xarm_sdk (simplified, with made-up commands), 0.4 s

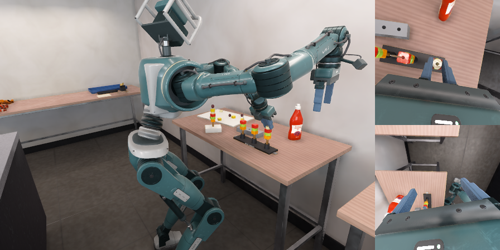R 468 -408 306, 0 0 -100, -87 -50 0, 110. L 473 -122 130, 48 13 -87, 27 -96 1, 22. Base. Camera -161 -979 518, 24 91 -34, 96 -28 -6
right.set_servo_cartesian([467.6, -408.4, 306.4, -180.0, 0.2, -60.2])
right.set_gripper_position(850)
left.set_servo_cartesian([472.6, -122.1, 130.0, 179.7, -30.1, 15.6])
left.set_gripper_position(173)
base.move(0.0, 0.0, 0.0)

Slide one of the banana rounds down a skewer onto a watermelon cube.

right.set_servo_cartesian([467.8, -408.5, 306.3, -180.0, 0.2, -60.2])
left.set_servo_cartesian([472.5, -122.1, 129.9, 179.7, -30.1, 15.6])
left.set_gripper_position(281)
base.move(-0.1, 0.0, 0.0)
